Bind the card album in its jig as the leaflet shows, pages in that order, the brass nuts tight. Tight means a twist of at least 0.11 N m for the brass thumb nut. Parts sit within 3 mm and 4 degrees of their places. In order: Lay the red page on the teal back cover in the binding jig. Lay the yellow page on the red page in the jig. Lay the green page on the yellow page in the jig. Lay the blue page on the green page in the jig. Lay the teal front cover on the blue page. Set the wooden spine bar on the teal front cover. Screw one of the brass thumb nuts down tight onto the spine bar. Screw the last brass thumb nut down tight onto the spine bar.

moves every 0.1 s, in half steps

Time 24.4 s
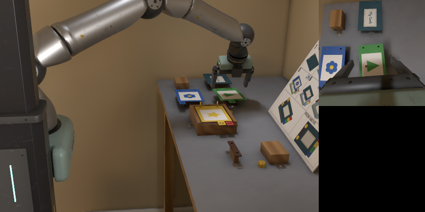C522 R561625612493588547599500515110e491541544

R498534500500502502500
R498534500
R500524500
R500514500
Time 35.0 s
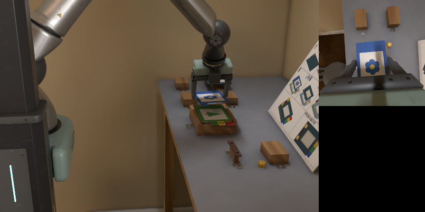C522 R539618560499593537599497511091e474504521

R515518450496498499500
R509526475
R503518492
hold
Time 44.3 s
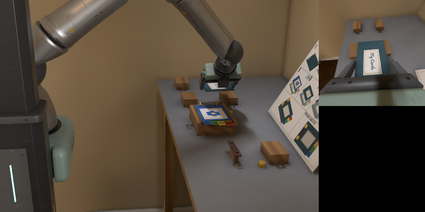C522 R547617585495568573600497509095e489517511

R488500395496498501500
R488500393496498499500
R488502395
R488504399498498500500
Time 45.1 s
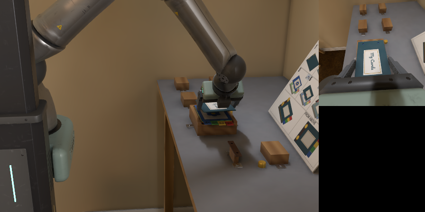C522 R542621547494570571599497511095e486512495

R499504496
hold
hold
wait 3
R498500514500500498500
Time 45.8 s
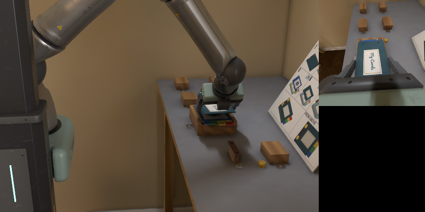C522 R542621547494571571599497511095e486512494

R496500529
R496500531500500498500
R497500523e500500502
R498502514
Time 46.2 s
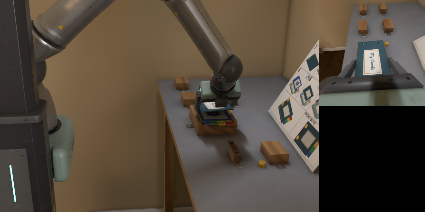C522 R541622552495571570599495511095e486512496

R499504506
R500508502
R502510500
R500510500
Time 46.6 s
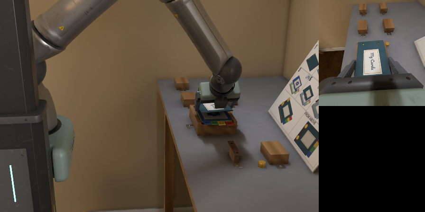C522 R541623553495571571599496511095e487513496

R500510500
R500510500
R500510500
R500508500501500504500
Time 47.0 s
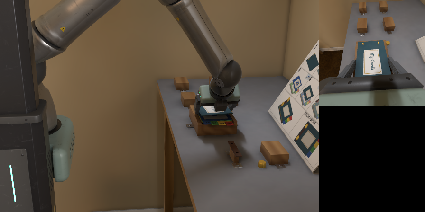C522 R541625553495571571599495511095e488514496

R500506500501500508500
hold
hold
hold
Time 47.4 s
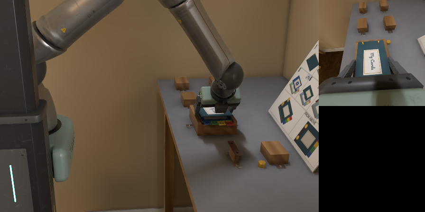C522 R541626553493570571599499511095e489516496

hold
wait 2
R500500500500500500515
hold
hold
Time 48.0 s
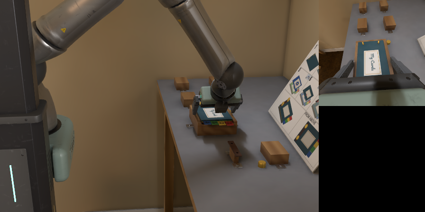C522 R541626553493570571599499511110e489516496

hold
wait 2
R500476498
R501454494500506500500
R504456473494526501500
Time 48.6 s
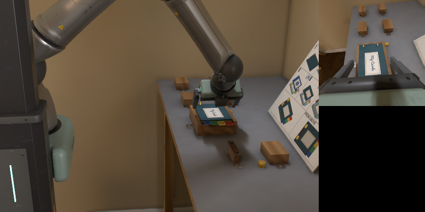C522 R541620552496571571600499506110e486512497

R511472448488550502500
R516484421484576504500
R519494401481594507500
R520500392479602511500
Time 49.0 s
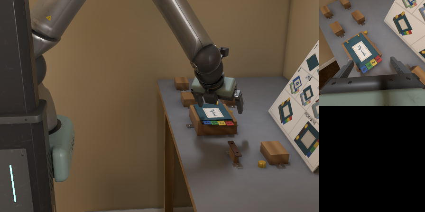C522 R545617533532579552585500448110e473500496

R520502394480602517500
R519504403484592518500
R517506415490578515500
R518512421492566513500
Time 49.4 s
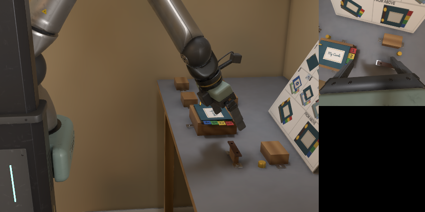C522 R549618513544588518535501406110e466496504

R518522423493556511500
R515528433497540508500
R509532448499520504500
R506526469498506502500
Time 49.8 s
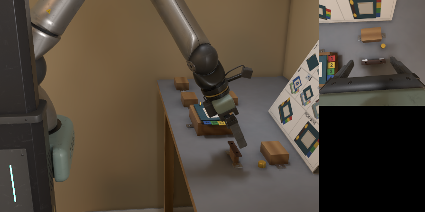C522 R551624499542590505511501401110e471500510

hold
hold
hold
hold
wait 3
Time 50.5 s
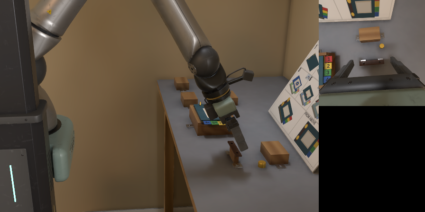C522 R552625499542591505511500401110e472501510

R498518502
R497534504
R498536502e521512461
R498526502e517510461
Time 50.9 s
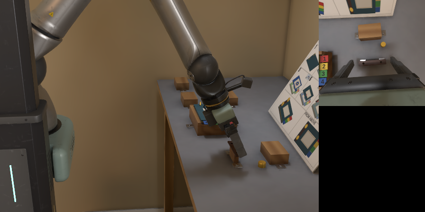C522 R551630500542591505511500401110e476503505

R500514500e507504477
Re501502492
hold
R500498500500500500471
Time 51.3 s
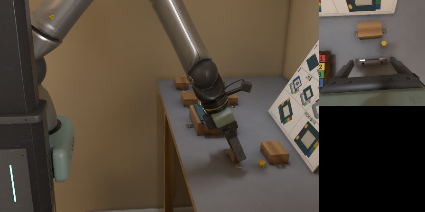C522 R551632500542591505511500401110e477503502

hold
hold
hold
hold
R500500500500500500493
R500500500500500500504
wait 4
R500478500
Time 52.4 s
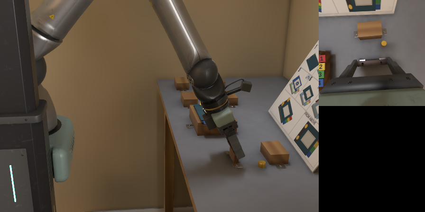C522 R551632500542591505511500401088e477503502

R500454502
R496438513500492500500
R494438529500482500500
R489456556498464500500
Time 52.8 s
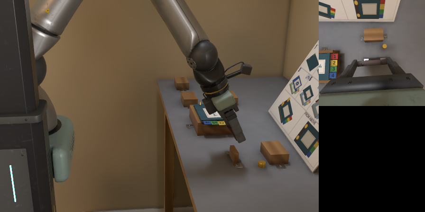C522 R550620503542590508518501402088e468498510

R487480582498446500500
R487494597500436500500
R485500601502434500500
R484502603500432500500
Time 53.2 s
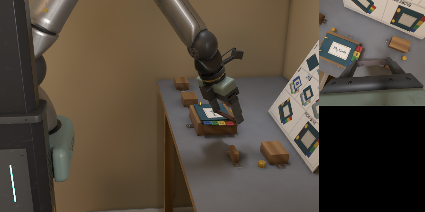C522 R547617523534591525559500419088e467497510

R482502603500432500500
R482500603500432500500
R484500603500432500500
R484500603500434502500
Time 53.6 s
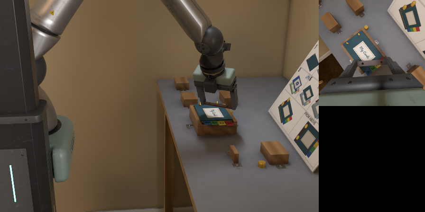C522 R543617546517591538592499460088e470500514

R483502601502434502500
R484508591502440500500
R488516576500450500500
R492524547500470500500
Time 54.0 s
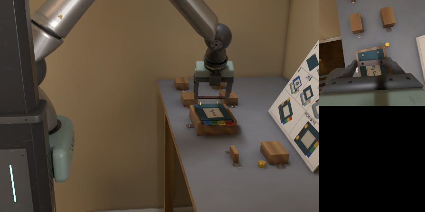C522 R540619566498591542600500505088e476506521

R497528521500488500500
R499518506
hold
hold
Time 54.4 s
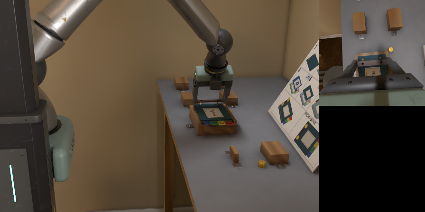C522 R540623569496591542599500510088e478509523

hold
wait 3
R500500502502498500500
R499500506
R499500510
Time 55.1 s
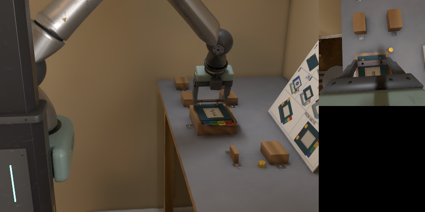C522 R540623569496591542599500511088e479509522

R498500512
R499502510
R499502508
hold
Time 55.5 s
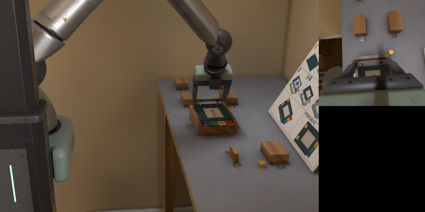C522 R539623571496591542599500511088e479510524

R500506500
R500510500
R500512500
R500510500
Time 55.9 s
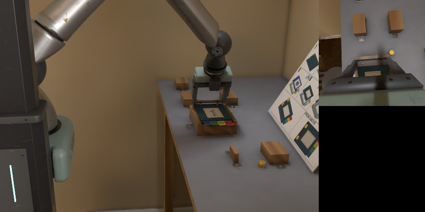C522 R539625572496591542599500511088e479511524

R500508500
hold
hold
R500500500500500502516
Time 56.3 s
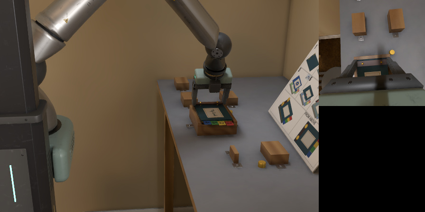C522 R539626571496591542599500511088e480511524

hold
hold
hold
R500478500500498498500
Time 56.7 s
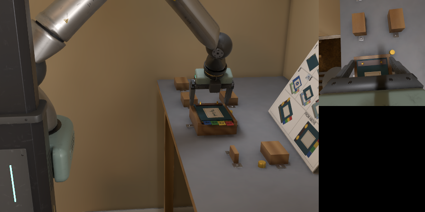C522 R539626571495590542599500511104e480511524

R502458500500492498494
R506458503496472499500
R515472506490446497489e517518510
R519484510485422496500
